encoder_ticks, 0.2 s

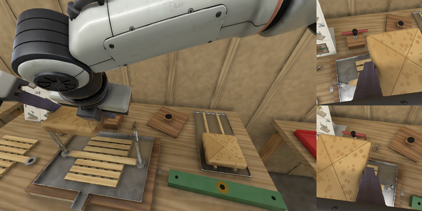R joints 126 -6 -99 95 90 -73 109, 439 139 1045, 56 13 -82, -3 -98 -18, 0. L joints 138 83 -118 120 -79 70 25, 463 310 1044, 49 -29 -82, -26 -95 18, 0. Torso joints 316. Base. Head 0 38. Camera 157 0 1297, 79 0 -62, 0 -100 0
3485,1980,921,3134,3068,1215,3284,0,3617,2988,711,3408,1152,2844,2336,0,316,0,0,2048,2049,2480

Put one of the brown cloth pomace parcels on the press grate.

3485,1983,925,3138,3058,1230,3288,0,3617,2989,713,3412,1167,2835,2332,0,316,-2,0,2056,2049,2480
